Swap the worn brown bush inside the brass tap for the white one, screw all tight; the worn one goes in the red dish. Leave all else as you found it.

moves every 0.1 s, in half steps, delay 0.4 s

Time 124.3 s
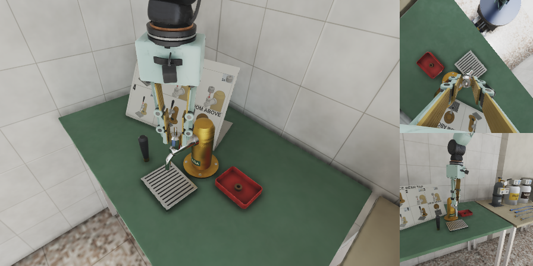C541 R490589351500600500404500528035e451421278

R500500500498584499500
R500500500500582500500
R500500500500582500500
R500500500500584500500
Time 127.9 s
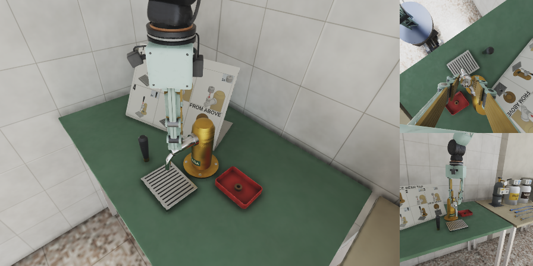C541 R490589351500600500484500599044e451421278

hold
R500500500500500500500
hold
hold
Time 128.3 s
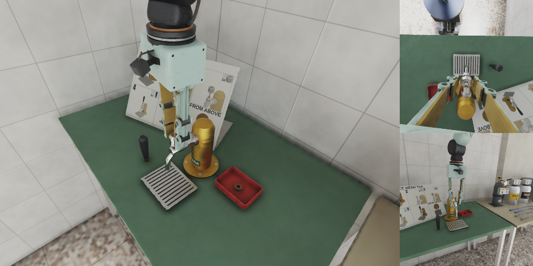C541 R490589351500600500441500580041e451421278

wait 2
R500500500500534500500
R500500500500568500500
R500500500500586500500
R500500500500586500500
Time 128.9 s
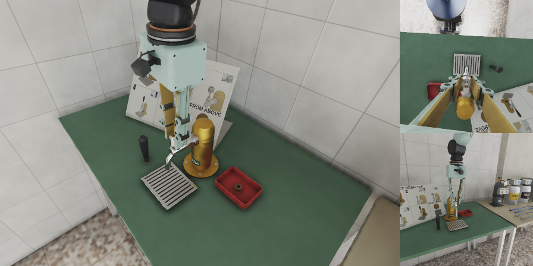C541 R490589351500600500441500580034e451421278

R500500500500584500500
R500500500500584500500
R500500500500582500500
R500500500500570500500
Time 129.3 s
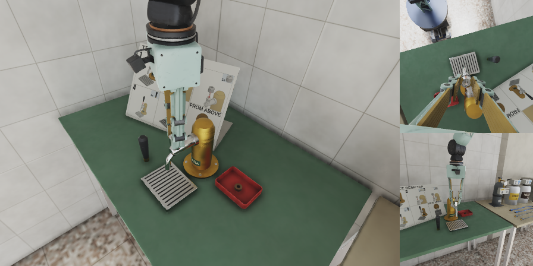C541 R490589351500600500483500599034e451421278

R500500500500558500500
R500500500500554500500
R500500500500554500500
R500500500500552500500
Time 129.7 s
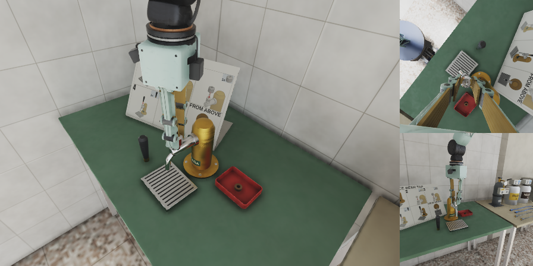C541 R490589351500600500542500591034e451422278

R500500500500552500500
R500500500500554500500
R500500500500556500500
R500500500500558500500
